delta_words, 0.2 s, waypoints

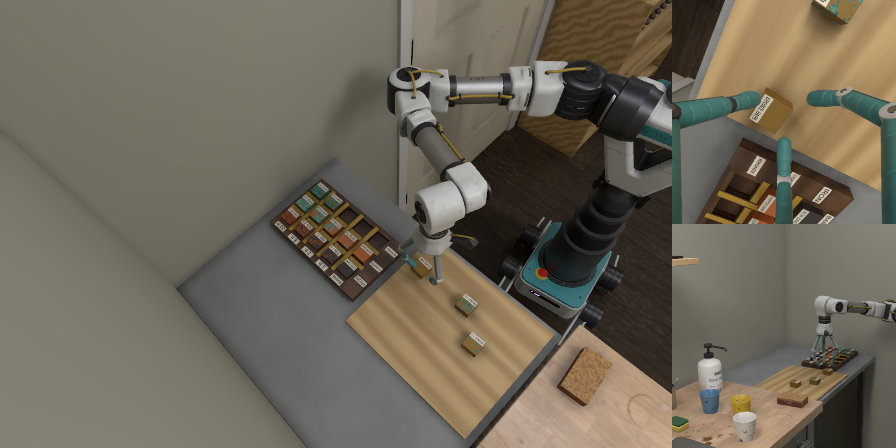R 107 1073 472, -1 100 1, -73 0 -69, 52, tips 0 -32 199, 28 16 199, -28 16 199. Base. Camera 1145, -10 87 49, 99 11 0

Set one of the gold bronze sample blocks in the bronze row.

R right 90 near 83 tipaway 0 open 1t500500500i500500500m500500500 B500500500
